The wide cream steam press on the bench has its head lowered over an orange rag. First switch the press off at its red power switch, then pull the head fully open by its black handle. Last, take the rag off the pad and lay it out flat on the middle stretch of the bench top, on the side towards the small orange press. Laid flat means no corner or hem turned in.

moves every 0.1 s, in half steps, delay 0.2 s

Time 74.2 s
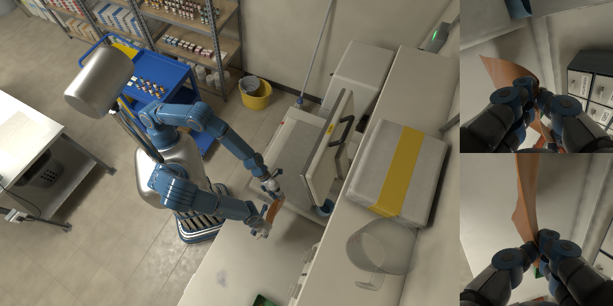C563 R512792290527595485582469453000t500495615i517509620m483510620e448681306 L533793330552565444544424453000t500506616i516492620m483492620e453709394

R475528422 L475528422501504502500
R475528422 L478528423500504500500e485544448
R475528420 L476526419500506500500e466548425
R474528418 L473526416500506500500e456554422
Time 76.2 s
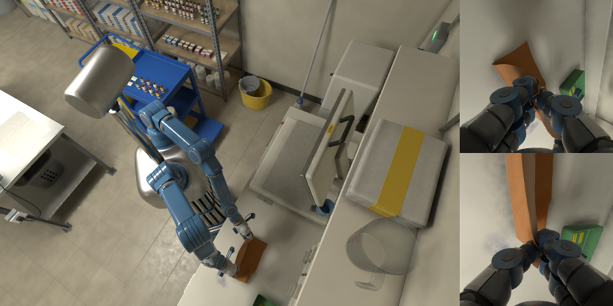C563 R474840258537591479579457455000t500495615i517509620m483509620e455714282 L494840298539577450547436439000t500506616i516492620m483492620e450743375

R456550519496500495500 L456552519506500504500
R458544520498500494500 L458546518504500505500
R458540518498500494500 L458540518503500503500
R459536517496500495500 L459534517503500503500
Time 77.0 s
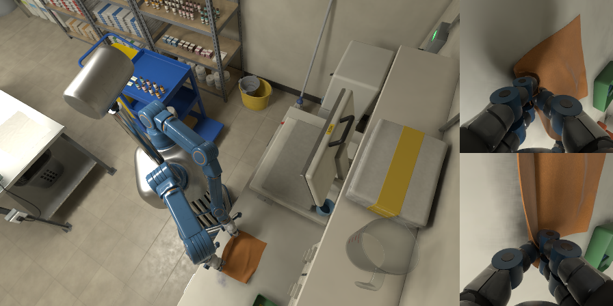C563 R455858266544586475575449457000t500495615i517509620m483509620e454737274 L476858305535582455551443435000t500506615i516492620m483492620e452754378

R483512506 L483512506
hold
hold
hold
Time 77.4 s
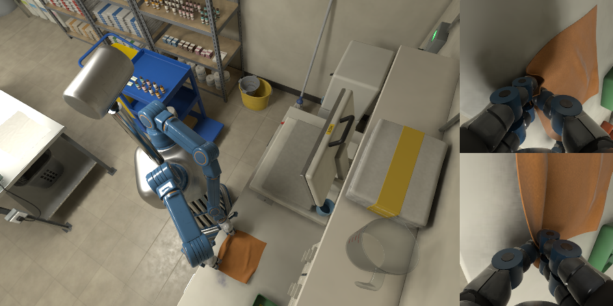C563 R452861267546585473574447458000t500495615i517509620m483509620e452742273 L472861307535583456551444435000t500506615i516492620m483492620e452755379

hold
hold
hold
hold
hold
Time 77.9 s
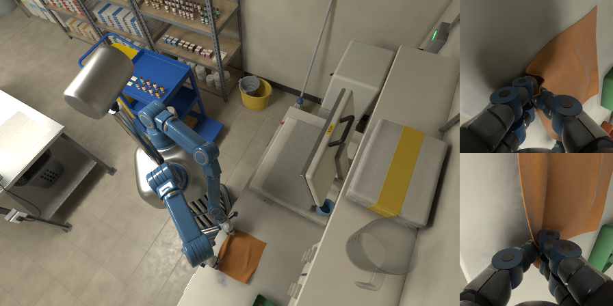C563 R452861267546585473574447458000t500495615i517509620m483509620e452742273 L472861307535583456551444435000t500506615i516492620m483492620e452755379

R498498501 L498498501
R496496500t500501499i498499499m502498499 L496498501t500499498i499501499m502501499
R496496500t500486502i498512500m502511500 L497496503t500513502i499488502m502488502
R496496500t500473501i498523498m502522498 L497496503t500527501i499478499m502478499
Rt500471500i499521497m501524497 L497498503t500527501i499477498m501477498
R493498498i500520498m500519499 L495498504i499479498m500479498
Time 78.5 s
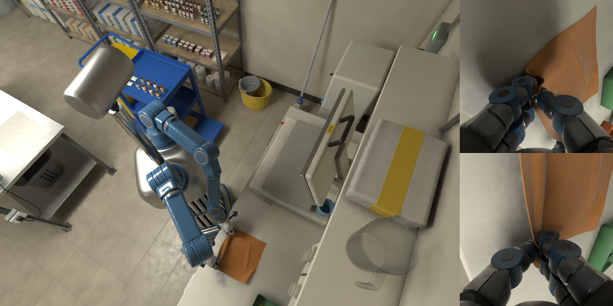C563 R451860267546585473574447458004t500487617i516513620m485514619e451742273 L472860307535583456551444435005t500514617i516487620m485486620e452755379

R480496497t500487499i500514499m500513499 L483494513t500513499m500486498
R466494495t500491499 L473492525t500507499i500491499m500491499
R460492496t500493500 L468492533i500493499m500493499e515486518
R457486494 L470486539i500497500m500497500
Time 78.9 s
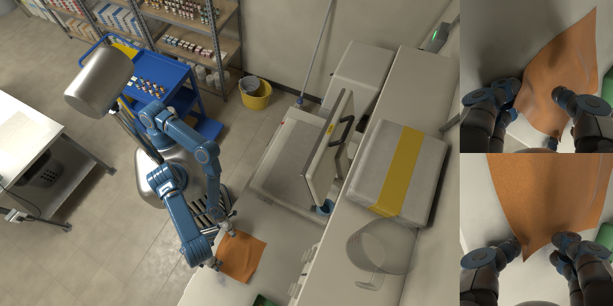C563 R448860266546585473574447458041t500467616i515531618m485532618e449741271 L469860309535583456551444435042t500533616i515469618m485469618e454754382

R459466494t500499500 L489468551i500499500
R464444494t500501500 L513450563
R473426497 L528442571
R477416496 L535440572
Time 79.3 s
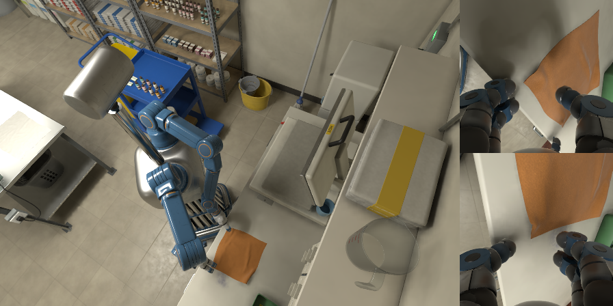C563 R438852265546585473574447458049t500463616i515534618m485534618e444736269 L466853321535583456551444435048t500536616i515465617m485465617e460746390

R479416495 L536438570
R482422496 L534438569
R484438497 L533440567
R491458499 L532444565
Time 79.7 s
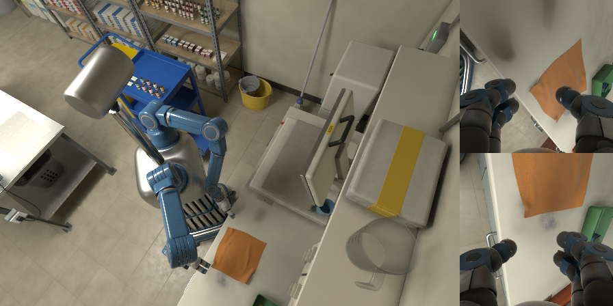C563 R434834264546585473574447458048t500464616i515534618m485534618e440717272 L473839337535583456551444435048t500536616i515465617m485465617e466732406

R496478500 L526454552
L518468536
L510484515
hold
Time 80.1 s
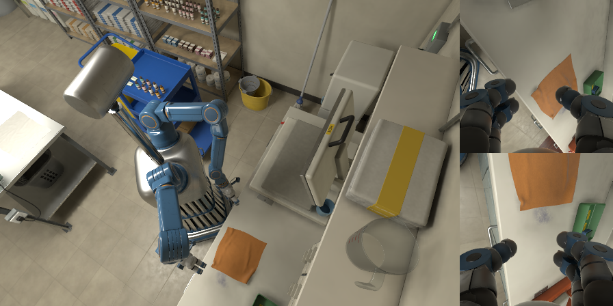C563 R432828264546585473574447458048t500464616i515534618m485534618e438711274 L478830348535583456551444435048t500536616i515465617m485465617e466722418

L500500500
hold
L499502496
L495510476
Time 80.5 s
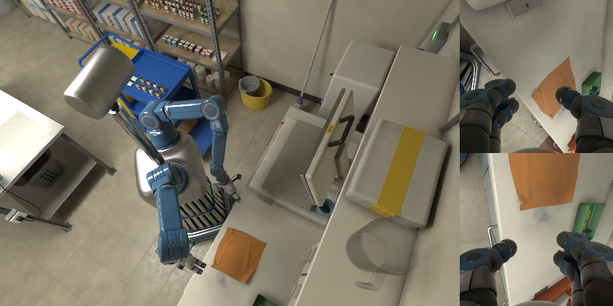C563 R432828264546585473574447458048t500464616i515534618m485534618e438711274 L479829349535583456551444435048t500536616i515465617m485465617e466721418

L493520452501500502500e493512445
L493528428503502501500e486520422
L489536412e483534413
L487540407503502501500
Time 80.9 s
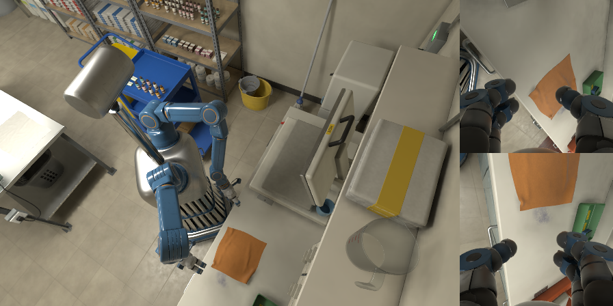C563 R432828264546585473574447458048t500464616i515534618m485534618e438711274 L478834337534583456551445434048t500536616i515465617m485465617e464724408

L489540406
L489540406
L487540407500502500500
L488542409503502501500
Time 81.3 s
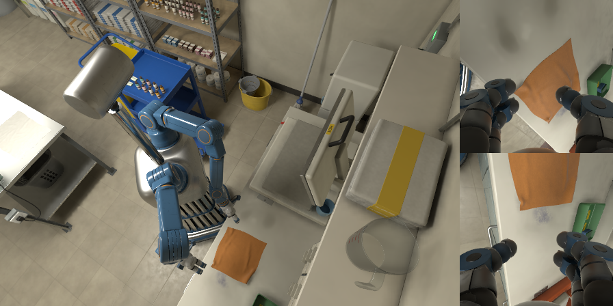C563 R432828264546585473574447458048t500464616i515534618m485534618e438711274 L476842318533584457551446433048t500536616i515465617m485465617e458734387

L489546419503502501500
L491546441e445550437
L496548467e463554463
L500542487e482546485
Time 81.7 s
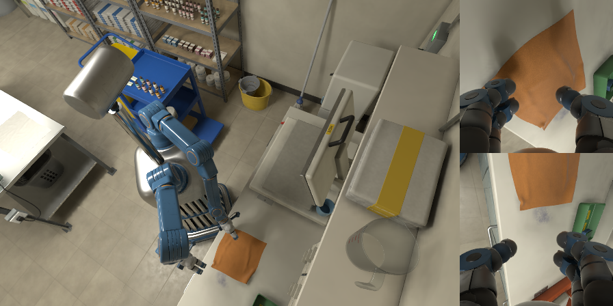C563 R432828264546585473574447458048t500464616i515534618m485534618e438711274 L474852301531585458550447431048t500536616i515465617m485465617e445744370

L502534499e496536500
L505520513e510518511
L509506524
L511498530
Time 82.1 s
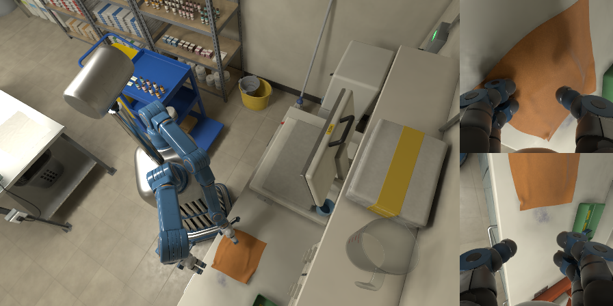C563 R432828264546585473574447458048t500464616i515534618m485534618e438711274 L474859301532585458550447431048t500536616i515466617m485466617e443752368

L512500532
L512500532
L509500531
L511500530
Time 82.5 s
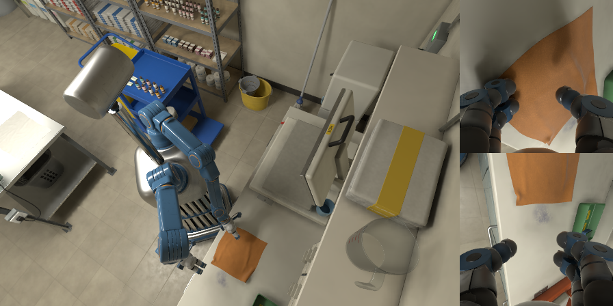C563 R432828264546585473574447458048t500464616i515534618m485534618e438711274 L477859308532585457550447432048t500536616i515466617m485465617e450751375

L510500526
L504500518
hold
L500500500
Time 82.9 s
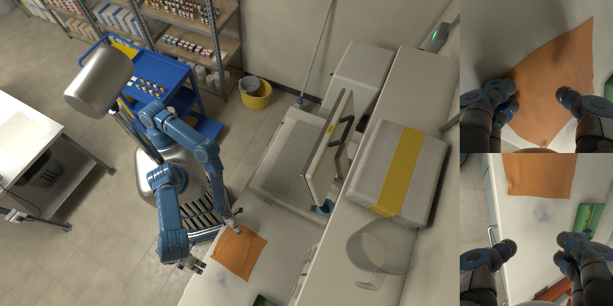C563 R432828264546585473574447458048t500464616i515534618m485534618e438711274 L478859313532585457550447431048t500536616i515466617m485465617e454750380

hold
hold
L501476502
L501452508
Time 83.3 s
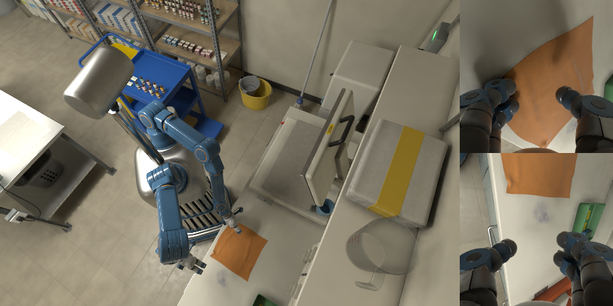C563 R432828264546585473574447458048t500464616i515534618m485534618e438711274 L478859313531585458550447431048t500536616i515466617m485465617e454750380

L506438521
L508436540
L512436555
L514440565
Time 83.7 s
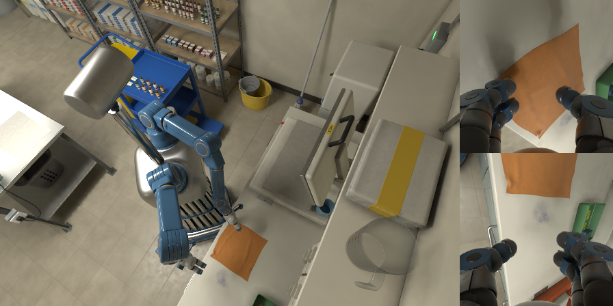C563 R432828264546585474574447458048t500464616i515534618m485534618e438711274 L480845319532585457550447432048t500536616i515466617m485465617e458738386

L515442569
L515442569e514440561
L514444565e506438557
L512448562e503446554
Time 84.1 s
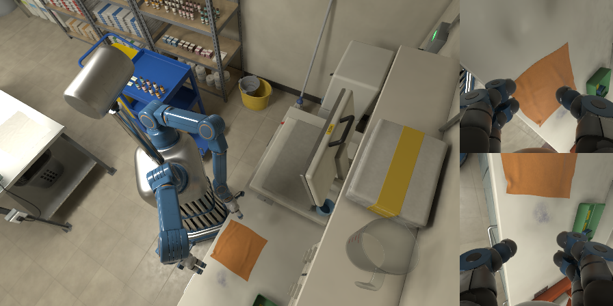C563 R432828264546585473574447458048t500464616i515534618m485534618e438711274 L482834332532585457550447432048t500536616i515466617m485465617e462725400

L512460549e500458545
L508472533e498470530
L504486518e497482516
hold
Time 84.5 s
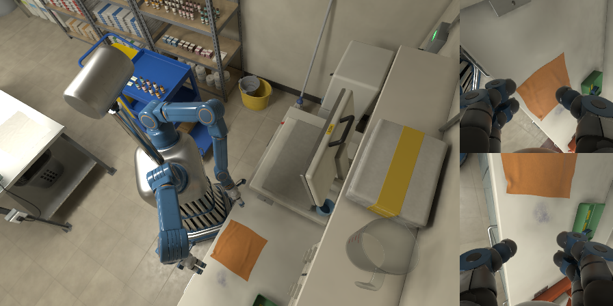C563 R432828264546585473574447458048t500464616i515534618m485534618e438711274 L485825343532585457550447432048t500536616i515466617m485465617e462716410

hold
L499498498
hold
hold
